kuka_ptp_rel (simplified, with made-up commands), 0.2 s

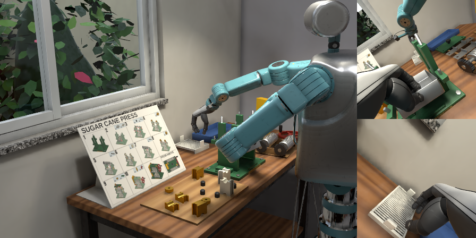R joints 90 9 -108 49 63 -48 63, 688 -106 89, 0 0 -100, 100 -8 0, 28, tips 15 25 124, 21 68 125, 4 68 125. L joints 53 19 -80 133 10 -106 90, 358 0 122, 6 -18 -98, -100 0 -6, 0, tips 16 -42 122, 21 -53 125, 4 -51 125. Torso joints 316. Base. Camera -343 1433 647, 58 -77 -26, -80 -60 -2

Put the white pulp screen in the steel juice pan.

R: PTP_REL {A1 0.93, A2 -0.67, A3 -3.09, A4 3.73, A5 -1.18, A6 -0.45, A7 5.82}
L: PTP_REL {A1 -0.41, A2 0.24, A3 -1.20, A4 -0.76, A5 -1.44, A6 0.99, A7 -0.10}
